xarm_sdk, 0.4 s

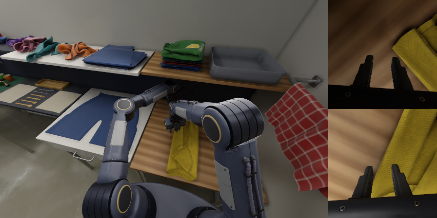R 465 66 852, 8 5 -100, 49 -87 -1, 29. L 677 99 832, 16 -13 -98, -71 -71 -2, 29. Base. Head 14 46. Camera 52 21 1468, 67 17 -72, 25 -97 0
right.set_servo_cartesian([464.9, 65.9, 852.4, -179.5, -5.3, 29.4])
right.set_gripper_position(224)
left.set_servo_cartesian([677.5, 98.5, 831.8, -178.7, -11.7, -45.2])
left.set_gripper_position(224)
base.move(0.0, 0.0, 0.0)
head.move(14.4, 45.7)

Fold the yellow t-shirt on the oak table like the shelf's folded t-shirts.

right.set_servo_cartesian([476.8, 46.5, 850.9, -178.7, -5.4, 33.5])
right.set_gripper_position(247)
left.set_servo_cartesian([674.9, 82.9, 829.1, -179.3, -12.0, -58.5])
left.set_gripper_position(247)
base.move(0.1, -0.1, 0.0)
head.move(14.2, 45.8)
